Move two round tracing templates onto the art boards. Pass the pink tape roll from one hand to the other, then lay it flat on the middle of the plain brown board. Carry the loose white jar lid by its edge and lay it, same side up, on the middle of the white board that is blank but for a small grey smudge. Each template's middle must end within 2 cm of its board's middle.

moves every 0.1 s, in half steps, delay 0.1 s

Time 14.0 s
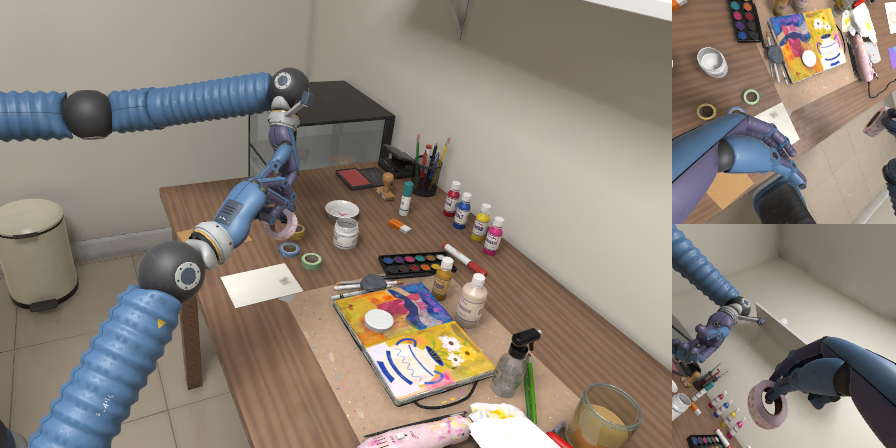C532 R488611433560542568515411543006t515532644i524553643m506553642r491536558e405671295 L475622469449531420451413498025t515479644i523439642m506439642r490438637e369615531

R417478522516478468500 L501498447472496519500
R419480524516478468500 L495494446472496519500t500501500
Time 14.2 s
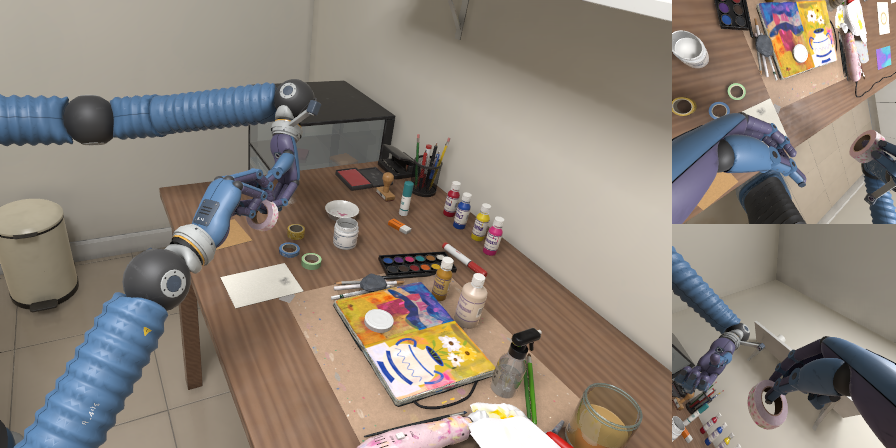C532 R480609435559532574502408538006t515532644i524553643m506553642r491536558e402672292 L475622463448519416458410506024t515477644i523439642m506439642r490438637e371617527

R426484529513480472500 L490496452474496520500
R440488538512482476500t500514499 L487494457476498518500
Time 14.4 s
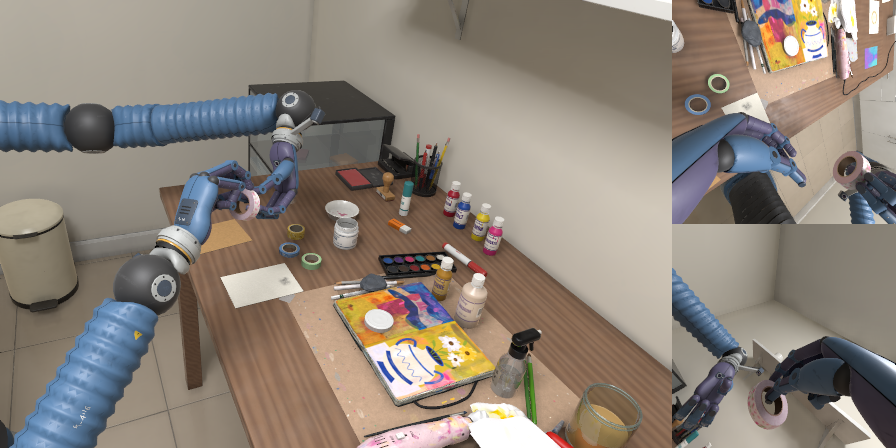C532 R471606438556521580488406533006t515532644i524553643m506553642r491536558e401672290 L475621458449507414464408515024t515478644i523439642m506439642r490438637e372620524

R460494540510484479500 L486492467481498513500
R484500536507488483500 L486492475486498510500
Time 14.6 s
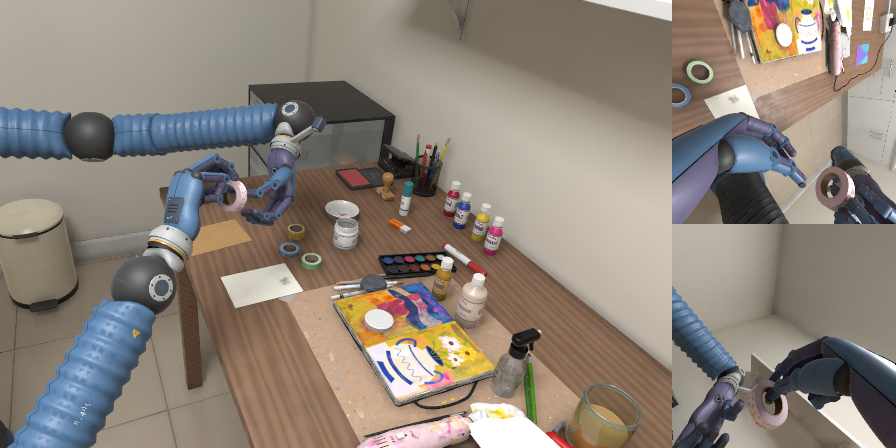C532 R465605442552513584479406528006t515532644i524553643m506553642r491536558e401671290 L474620453449497414470407522024t515478644i523439642m506439642r490438637e373625522

R498502524506492489500 L488494486491498506500
R502500513503496496500
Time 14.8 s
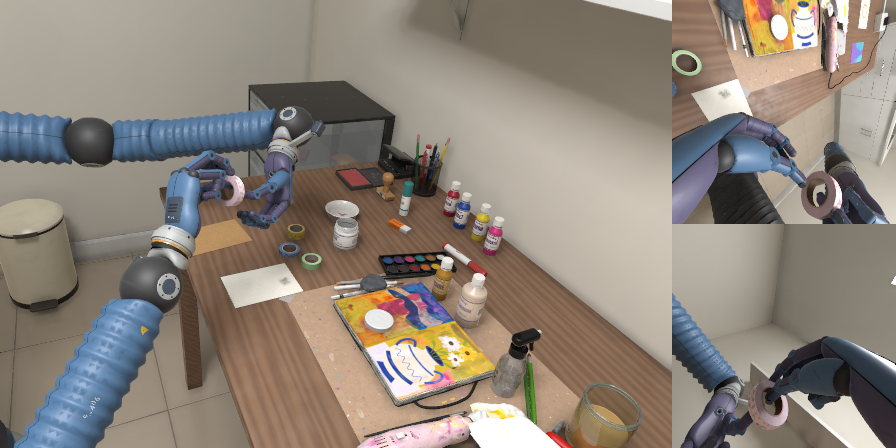C532 R465605445550508586473407525006t515532644i524553642m506553642r491536558e403669290 L473619451450491414472407525025t515478644i523439642m506439642r490438637e372628522

R499498504
hold
